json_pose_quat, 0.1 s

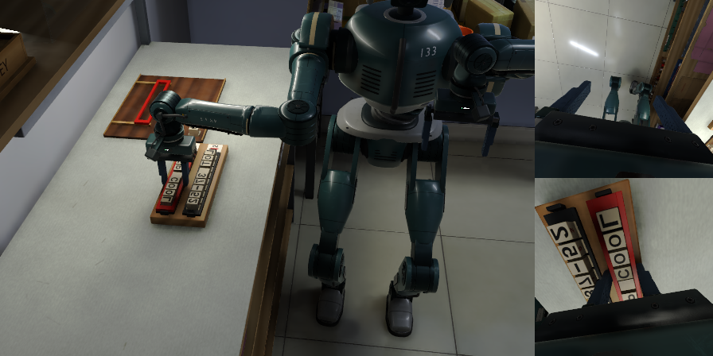R 364 -516 866, 1 -1 -100, 6 -100 1, 43. L 399 121 1069, 0 0 -100, 0 -100 0, 110. Base. Camera 1467 -58 1790, -77 -16 -62, -19 98 -1
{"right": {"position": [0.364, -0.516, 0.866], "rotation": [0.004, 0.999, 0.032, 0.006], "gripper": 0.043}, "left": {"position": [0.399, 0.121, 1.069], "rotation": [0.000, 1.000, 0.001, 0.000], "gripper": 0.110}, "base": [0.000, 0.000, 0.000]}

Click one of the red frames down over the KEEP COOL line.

{"right": {"position": [0.364, -0.516, 0.870], "rotation": [0.001, 0.999, 0.033, 0.003], "gripper": 0.030}, "left": {"position": [0.398, 0.121, 1.069]}}
